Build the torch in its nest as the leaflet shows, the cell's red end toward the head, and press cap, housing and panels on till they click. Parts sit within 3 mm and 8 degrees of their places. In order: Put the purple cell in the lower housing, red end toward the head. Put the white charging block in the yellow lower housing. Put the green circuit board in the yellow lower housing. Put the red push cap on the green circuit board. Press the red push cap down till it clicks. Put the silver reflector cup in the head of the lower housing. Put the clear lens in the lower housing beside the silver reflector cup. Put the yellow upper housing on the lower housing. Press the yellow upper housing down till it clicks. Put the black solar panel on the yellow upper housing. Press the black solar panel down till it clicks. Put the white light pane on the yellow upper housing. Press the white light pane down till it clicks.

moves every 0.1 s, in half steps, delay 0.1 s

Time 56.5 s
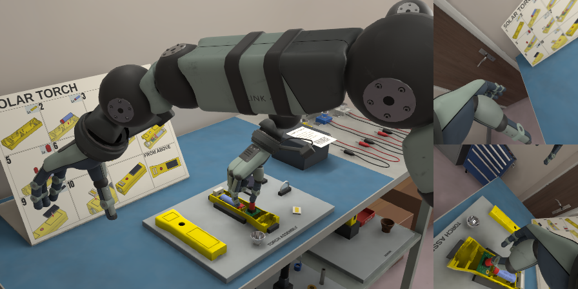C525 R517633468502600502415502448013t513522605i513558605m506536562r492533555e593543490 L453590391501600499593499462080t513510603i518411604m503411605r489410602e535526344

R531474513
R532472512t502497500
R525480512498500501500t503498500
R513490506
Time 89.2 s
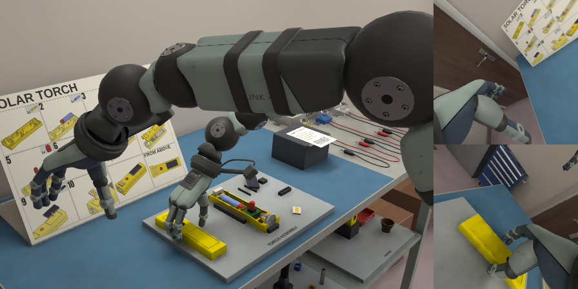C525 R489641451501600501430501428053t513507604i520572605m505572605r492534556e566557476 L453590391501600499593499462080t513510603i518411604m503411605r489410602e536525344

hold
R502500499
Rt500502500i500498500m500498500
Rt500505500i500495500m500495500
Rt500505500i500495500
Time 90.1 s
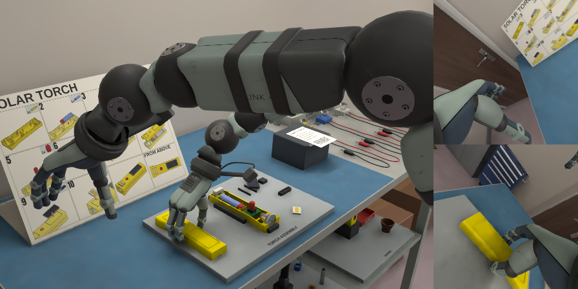C525 R489642452501600501430501428040t513513604i520565605m505565605r492534556e566558476 L453590391501600499593499462080t513510603i518411604m503411605r489410602e536525344

Rt500501500i501500500m501500500
Rt500507499i500498499m500498499r500500499
Rt501514497i499495499m500495498r500500497
Rt501518497i499492499m499492498
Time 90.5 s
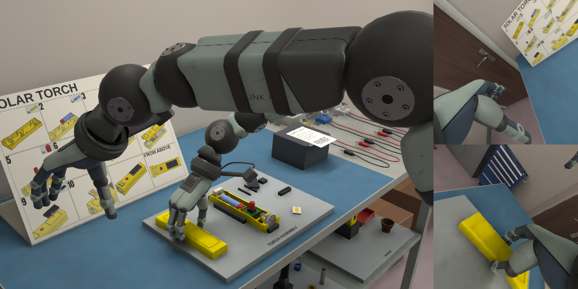C525 R489642452501600501430501428038t513514604i520564605m506564605r492534555e566558476 L453590391501600499593499462080t513510603i518411604m503411605r489410602e536525344

R502494499t501516497
R502486499t501517497i499490499m500491498r500500498
R502472499r500500498
R503462498r500500498
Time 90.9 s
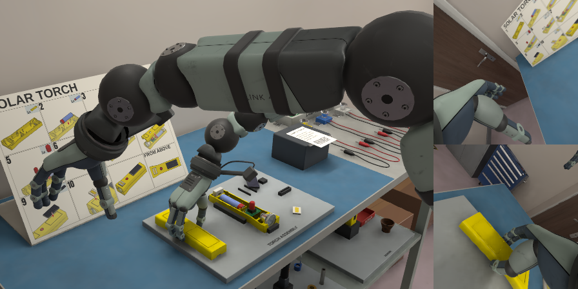C525 R489641452501600501430501428036t513515604i520564605m505564605r492534552e566557475 L453590391501600499593499462080t513510603i518411604m503411605r489410602e536525344

R503462498r500500498
R502472499
R500484500r500500498
hold
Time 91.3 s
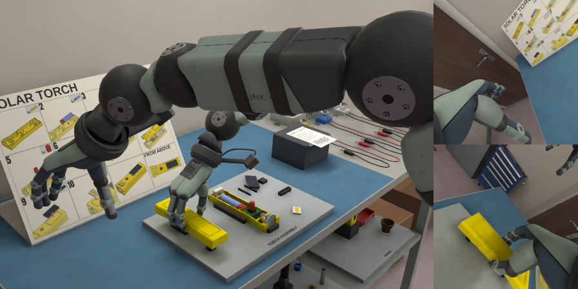C525 R489634451501600501430501428036t513515604i520563605m506563605r492534550e568553475 L453590391501600499593499462080t513510603i518411604m503411605r489410602e536525344

hold
Rr500501499
R504498499
R506494501500506500500
R508488504500516500500
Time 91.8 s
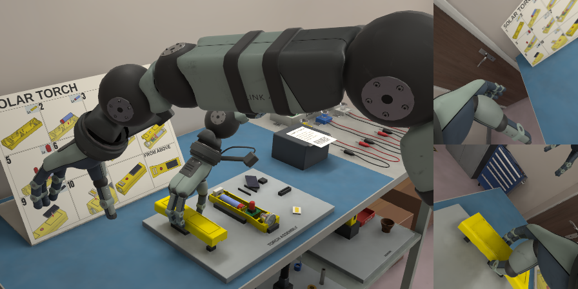C525 R489633451501600501430501429036t513515604i520563605m506563605r492535548e568552475 L453590391501600499593499462080t513510603i518411604m503411605r489410602e536525344

R512480507500532500500r500501499e521482513
R517474510500548500500e528472513
R520476515499562498500
R524482518497568499500
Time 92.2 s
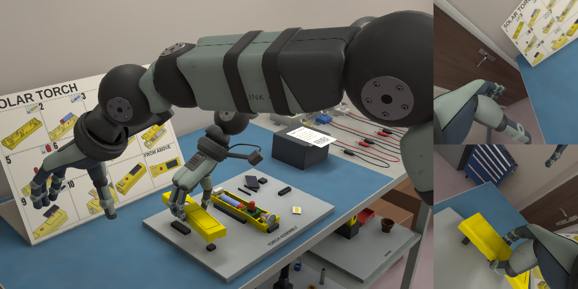C525 R491630454501600501413501451036t513515604i520563605m506563605r492536547e574546477 L453590391501600499593499462080t513510603i518411604m503411605r489410602e536525344

R524490518500570500500
R524496518500572500500
R523498516500572500500
R524498515500572500500
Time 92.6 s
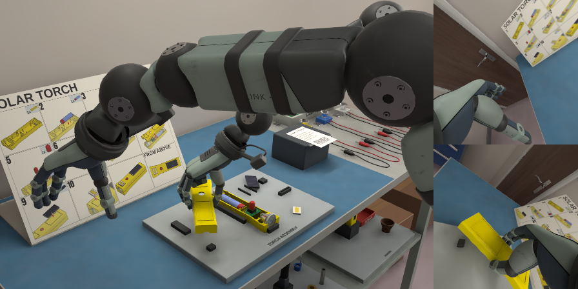C525 R496628457501600500400501495036t513515604i520563605m506563605r492536547e577541476 L453590391501600499593499462080t513510603i518411604m503411605r489410602e536525344

R524498515500572500500
R524500515498572501500
R523498516498570501500
R524498518500572500500
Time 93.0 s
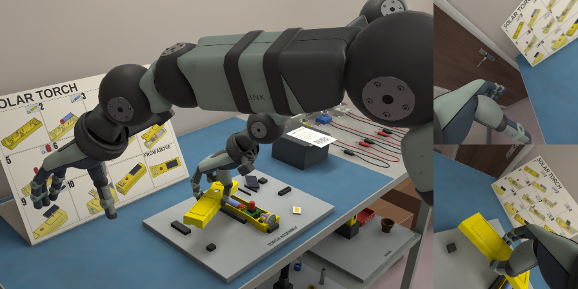C525 R501628462500600499415501552036t513515604i520563605m506563605r492536547e573537466 L453590391501600499593499462080t513510603i518411604m503411605r489410602e536525344

R524500518500572500500
R524500515500572500500
R526500517500572500500
R525500519498572501500
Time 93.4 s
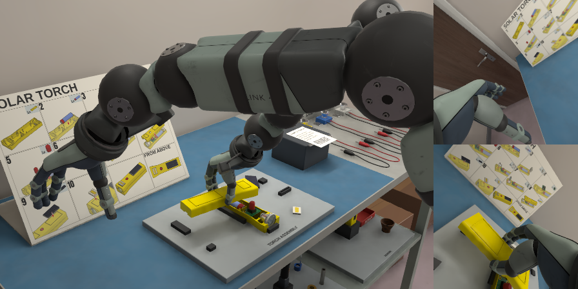C525 R506628466500600500453500588036t513515604i520563605m506563605r492536547e567539457 L453590391501600499593499462080t513510603i518411604m503411605r489410602e536525344

R525500519498572501500e471518457
R525500519500572500500e472516444
R524498518500572500500e473518441
R524500518500570500500e474526450
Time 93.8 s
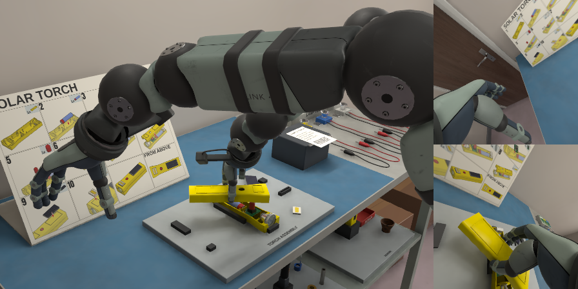C525 R510628470499600500505500600036t513515604i520563605m506563605r492536547e561542447 L453590391501600499593499462080t513510603i518411604m503411605r489410602e536525344

R525502519500570500500e473534460
R525506519500568500500e473540467
R522512514500558500500e474542476
R517516510502544499500e481540482
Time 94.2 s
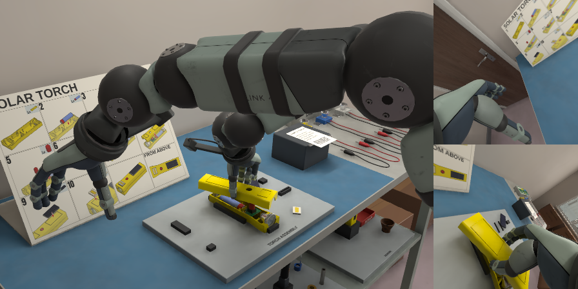C525 R515629474498600501554500584036t513515604i520563605m506563605r492536547e556549441 L453590391501600499593499462080t513510603i518411604m503411605r489410602e536525344

R513516508502528499500e486532490
R508512504500514500500
Rt502517496m499492498
hold
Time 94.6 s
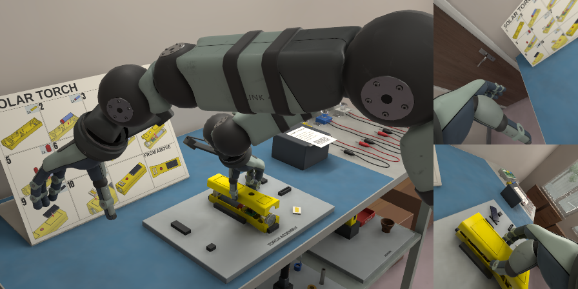C525 R516632475499600502568499573036t513515604i520563605m506563605r492536547e554553440 L453590391501600499593499462080t513510603i518411604m503411605r489410602e536525344

hold
hold
hold
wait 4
R507502500
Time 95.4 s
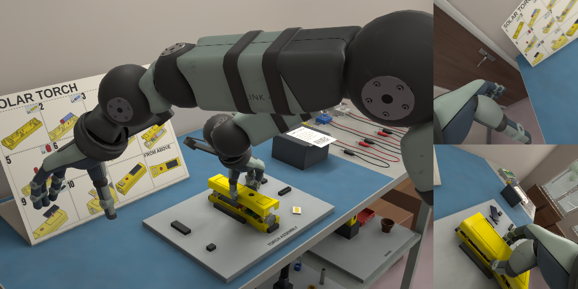C525 R516632475499600502568499573036t513515604i519563606m505563605r492536547e554553440 L453590391501600499593499462080t513510603i518411604m503411605r489410602e536525344

R510506501
R510510501503500501500
R506512498
R504514499500500500500
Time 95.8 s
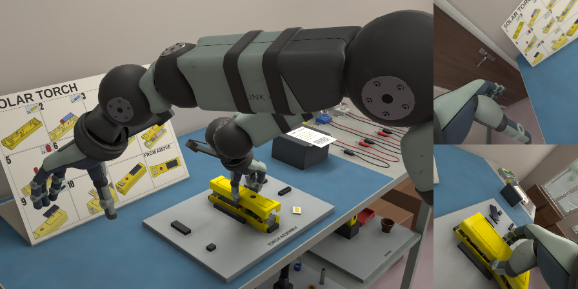C525 R517634475499600503568498573036t513515604i519563606m505563605r492536547e554553441 L453590391501600499593499462080t513510603i518411604m503411605r489410602e536525344

R503516501
R503514501
R503508501
hold
